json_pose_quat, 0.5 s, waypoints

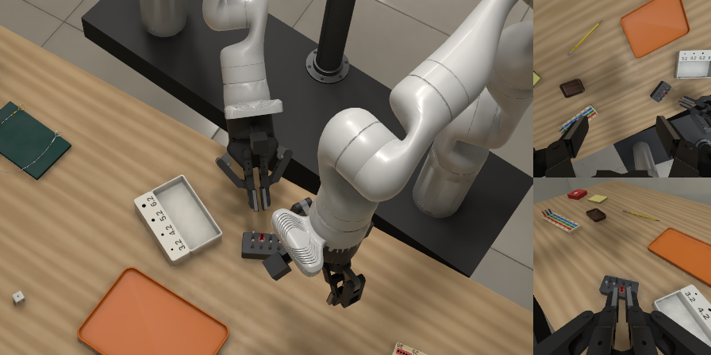R 336 108 100, 53 58 -61, 74 -67 0, 8. L 457 286 278, 6 -4 -100, -38 -92 1, 85. Camera 913 451 1405, -41 -24 -88, -59 80 6
{"right": {"position": [0.336, 0.108, 0.100], "rotation": [0.177, -0.822, -0.362, -0.403], "gripper": 0.008}, "left": {"position": [0.457, 0.286, 0.278], "rotation": [0.012, 0.981, -0.193, 0.032], "gripper": 0.085}}

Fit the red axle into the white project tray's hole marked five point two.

{"right": {"position": [0.358, 0.131, 0.079], "rotation": [0.180, -0.820, -0.361, -0.406], "gripper": 0.009}}
